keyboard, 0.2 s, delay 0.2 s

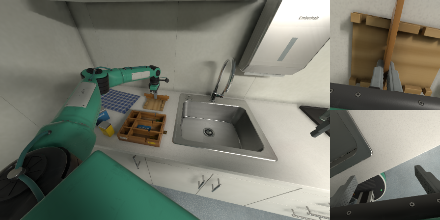R 610 342 212, 0 100 0, 87 0 -49, 110. L -75 520 725, 1 100 0, -19 0 -98, 7. Base. Camera 558, 0 68 74, 100 0 0

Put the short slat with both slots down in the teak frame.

L> a1 r20 s33 q9 x7
